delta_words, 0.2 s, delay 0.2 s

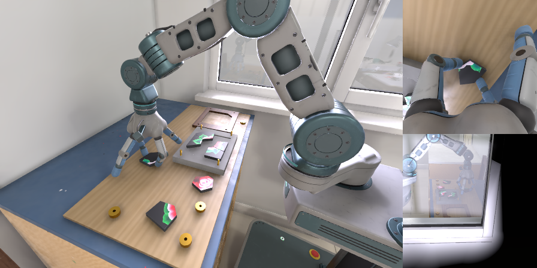R -145 367 463, 0 100 0, -74 0 67, 50, tips 0 -34 157, 115 0 146, 0 35 158, -116 0 146. Base. Camera 393, 2 51 86, 100 -4 0

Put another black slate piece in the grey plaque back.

R right 2 up 18 ccw 1 close 15t500504499i496500503m500494499r499500499
